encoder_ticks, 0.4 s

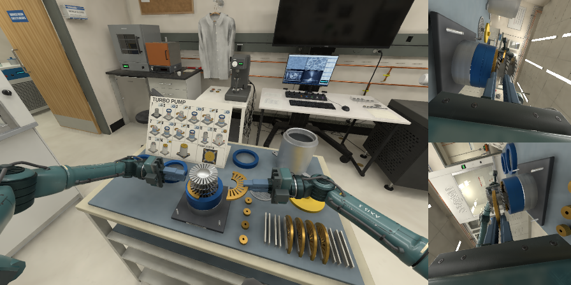R joints 47 36 -62 84 -38 54 -1, 473 -15 152, -7 99 -10, 0 -10 -99, 6. L joints 66 52 -100 65 6 78 -34, 489 209 131, 0 -100 0, -1 0 100, 15. Torso joints 463. Base. Head 11 34. Camera 116 18 549, 81 16 -57, 20 -98 0
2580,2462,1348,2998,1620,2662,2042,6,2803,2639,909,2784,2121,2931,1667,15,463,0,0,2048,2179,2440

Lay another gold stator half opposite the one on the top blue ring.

2515,2382,1380,2903,1656,2691,1926,0,2803,2639,909,2784,2121,2932,1667,15,463,0,0,2048,2178,2440
